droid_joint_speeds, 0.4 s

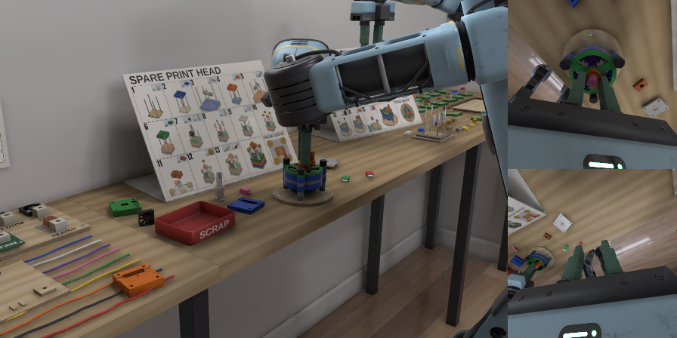R joints 110 71 -69 115 -80 109 -100, 399 -370 297, 1 1 -100, -56 -83 -1, 31. L joints 92 9 -83 88 -107 94 -74, 454 -21 92, 0 0 -100, 46 -89 0, 23. Torso joints 465. Base. Camera 79 1071 429, 39 -87 -30, -91 -41 0

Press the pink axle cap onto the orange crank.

[0.00, 0.00, 0.00, 0.00, 0.00, 0.00, 0.00, 0.72, 0.06, 0.00, 0.04, 0.03, 0.06, 0.06, 0.02, 0.79, 0.000, 0.000, 0.000, 0.000]
